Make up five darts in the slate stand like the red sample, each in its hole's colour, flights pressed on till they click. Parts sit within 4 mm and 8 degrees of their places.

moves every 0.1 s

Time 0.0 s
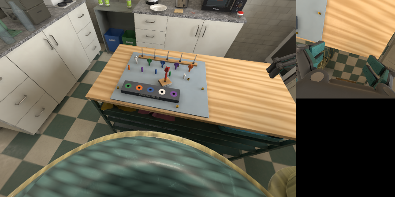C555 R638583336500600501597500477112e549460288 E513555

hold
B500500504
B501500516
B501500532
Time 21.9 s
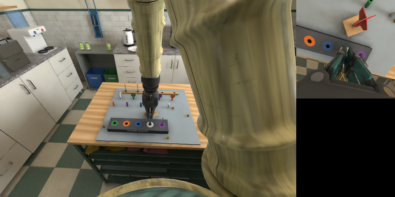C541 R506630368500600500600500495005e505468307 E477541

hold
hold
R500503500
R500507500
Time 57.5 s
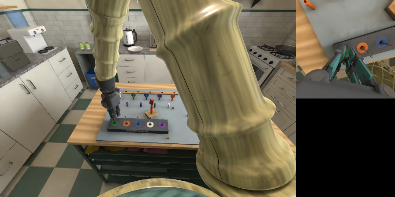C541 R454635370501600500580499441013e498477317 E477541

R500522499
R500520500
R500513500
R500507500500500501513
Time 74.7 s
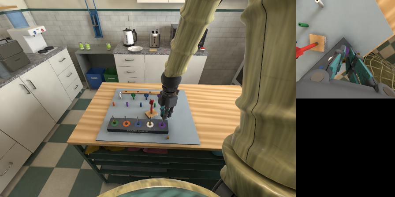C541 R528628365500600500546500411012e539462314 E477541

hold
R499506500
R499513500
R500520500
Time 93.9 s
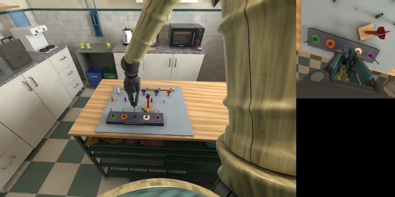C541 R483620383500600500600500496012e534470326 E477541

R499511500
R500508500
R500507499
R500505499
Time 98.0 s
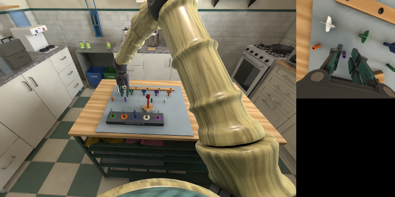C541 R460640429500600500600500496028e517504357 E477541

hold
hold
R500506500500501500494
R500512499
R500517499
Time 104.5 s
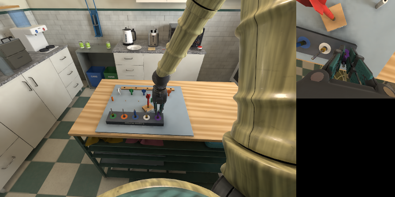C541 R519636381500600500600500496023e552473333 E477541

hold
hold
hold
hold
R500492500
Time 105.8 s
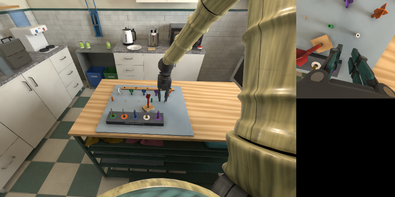C541 R529633409500600499600500496028e565480341 E477541

R516517544501501500500
R513514535
R509511527
R506508518
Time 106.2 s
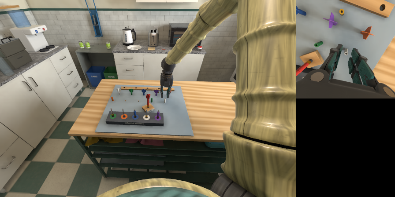C541 R534639424500600499600500495028e568490351 E477541

R503505510
R501502504
hold
hold
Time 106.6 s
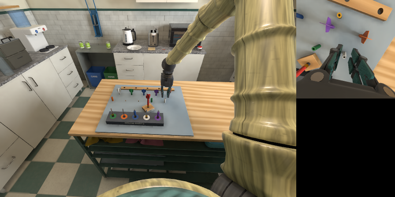C541 R535640426500600500600500495028e568492353 E477541

hold
hold
R500505499500500500494
R500511498
R500517499
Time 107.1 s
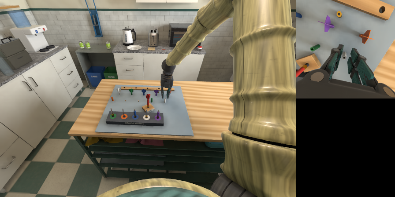C541 R535642425500600500600500495022e567493354 E477541

R500518500
R500513500
R500507499
hold
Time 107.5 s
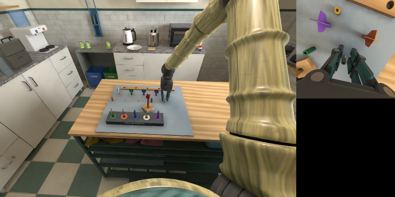C541 R535648425500600500600500495022e566497357 E477541

hold
R499500500500500500478
hold
hold
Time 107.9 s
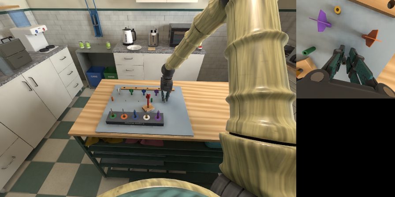C541 R535649425500600500600500495012e566497357 E477541

R500499499
hold
hold
hold
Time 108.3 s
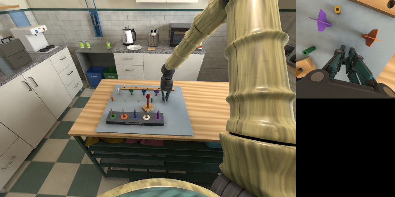C541 R535648425500600500600500495012e566497357 E477541

R500491500
R499480499e507490491
R496470495
R491465489
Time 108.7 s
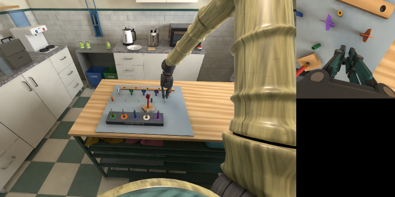C541 R534639424500600500600500495012e568492353 E477541

R482462479
R474463468
R469465461
R467470458e486473469
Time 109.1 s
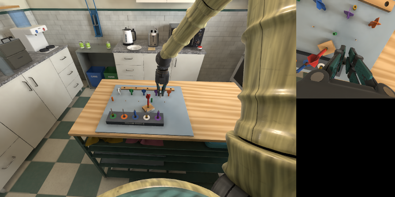C541 R523623409500600501600500495012e563479340 E477541

R465476456e486476471
R465481457e483479472
R468486461e483483476
R471490464e485487480
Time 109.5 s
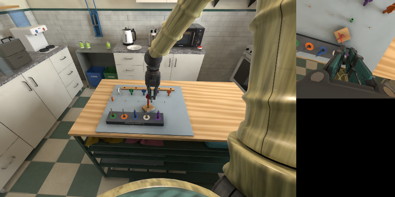C541 R508615391500600501600500495012e555469327 E477541

R477495471
R482500478
R488503486
R494504493
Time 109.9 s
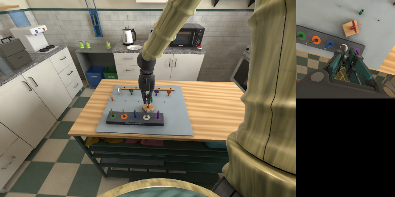C541 R501615383500600500600500495012e549466322 E477541

R497503497
hold
hold
hold
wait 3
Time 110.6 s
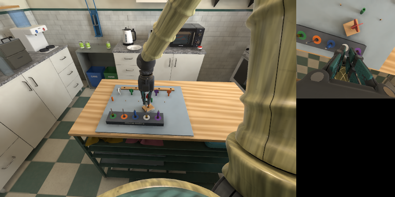C541 R501616382500600500600500495012e549466322 E477541

R500508499
R500516498
R499516499
R499511500
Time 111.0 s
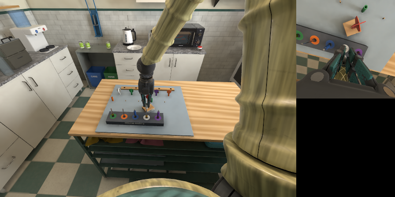C541 R501621382500600500600500495012e546468325 E477541

R500508499
R500507499
R500505499
hold
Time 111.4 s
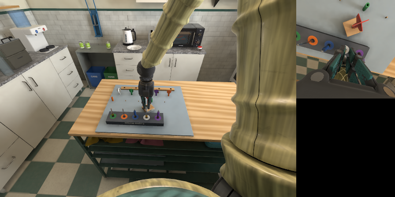C541 R501625382500600500600500495012e545469327 E477541

R500499500
hold
hold
hold
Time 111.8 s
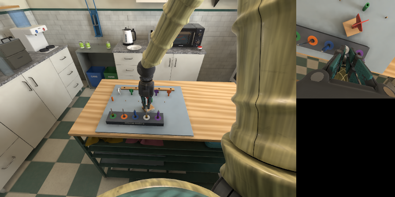C541 R501624382500600500600500495012e545469327 E477541

R499506499
R500513499
R500518500
R500520500
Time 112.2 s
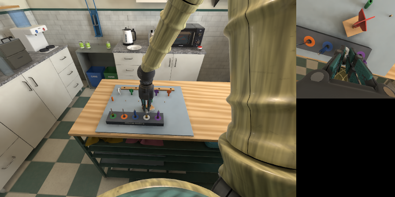C541 R501631382500600500600500495012e542472330 E477541

R500517500
R500513500
R500508500
R500504499500500500513
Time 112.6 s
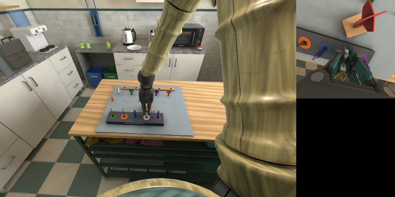C541 R501636382500600500600500495012e539475334 E477541

R500501499e502501502
Re503501501
hold
R499500500
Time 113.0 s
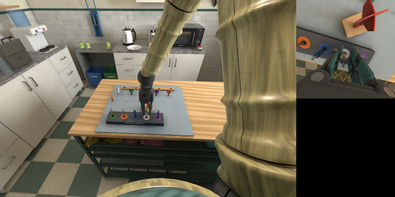C541 R501636382500600500600500495025e539475334 E477541

hold
hold
hold
R500492500
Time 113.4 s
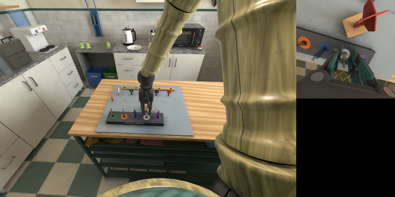C541 R501636382500600500600500495025e539475334 E477541

R500483500
R501475503
R502470509500500500503
R504466521
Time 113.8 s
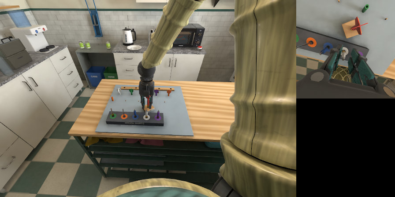C541 R502624385500600500600500495028e545470329 E477541

R506465534e524497497
R509471545e522504508
R511481552e516511517
R510496554e509518525
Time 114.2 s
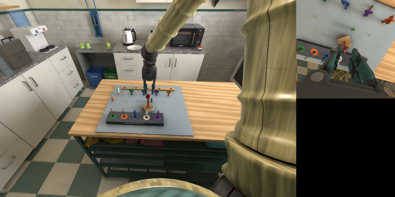C541 R506613405500600500600500495028e554472331 E477541

R509510552e504524531
R509524545e499527533
R507535536e496529533
R504539524e493527529
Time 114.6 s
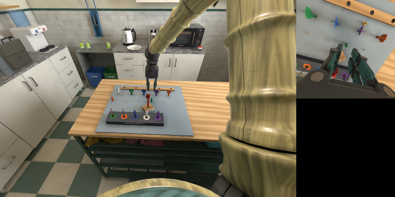C541 R509624424500600499600500495028e555484346 E477541

R502539514e492523523
R501534506e492518517
R500526502e494513512
R499518500e496509508
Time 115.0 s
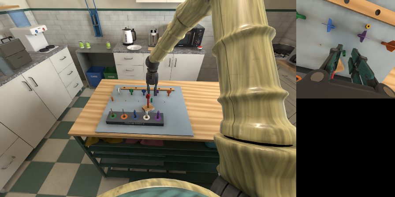C541 R510638427500600499600500495028e552493354 E477541

R499511499
hold
R500501499
hold
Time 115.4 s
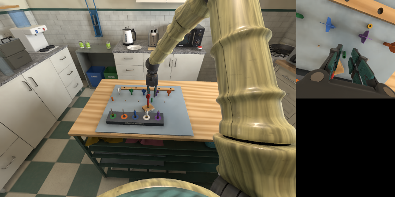C541 R510640427500600500600500495028e551494356 E477541

hold
hold
R500505499500500500494
R500512499
R500517499
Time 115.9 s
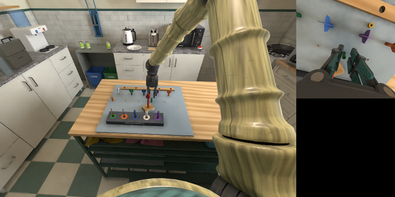C541 R510642426500600500600500495022e550496357 E477541

R500518500
R500513499
R500507499
hold
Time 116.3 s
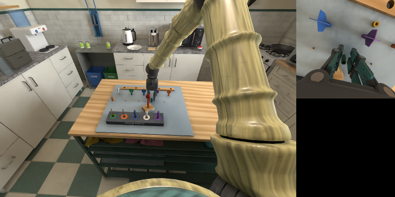C541 R510648426500600500600500495022e549499359 E477541

hold
R500500500500500500478
hold
hold
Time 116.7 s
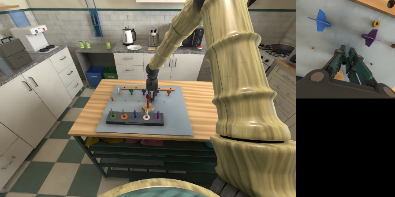C541 R510648426500600500600500495012e549499359 E477541

hold
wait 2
R500491500
R498481499
R492474494
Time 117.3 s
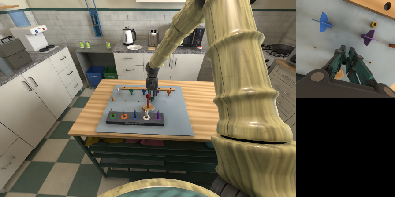C541 R510645426500600500600500495012e550497357 E477541

R483471488
R469471480e486479481
R458474473e479480480
R453476470e472481478
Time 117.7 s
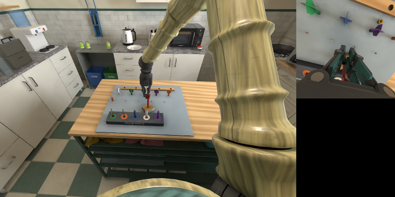C541 R498633418500600500600500495012e543488349 E477541

R450479468500500500500e471483478
R449481467e471485479
R450483467e471487479
R450484467e471490479
